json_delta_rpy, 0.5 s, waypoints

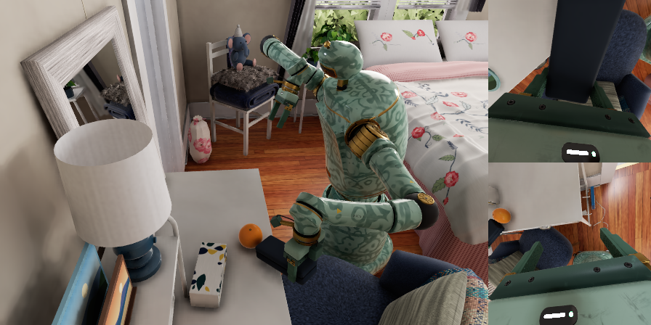R 418 4 220, 40 23 -89, 10 -97 -21, 110. L 434 571 63, -2 3 -100, -78 -63 0, 71. Camera 644 1112 797, -8 -82 -57, -100 9 1

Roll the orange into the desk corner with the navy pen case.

{"right": {"position": {"x": 1.0, "y": 0.1, "z": -1.4}, "rotation": {"roll": 0.0, "pitch": 0.1, "yaw": 0.0}}, "left": {"position": {"x": 16.0, "y": -19.6, "z": -0.7}, "rotation": {"roll": 0.3, "pitch": -0.4, "yaw": -0.1}, "grip": 0.56}}
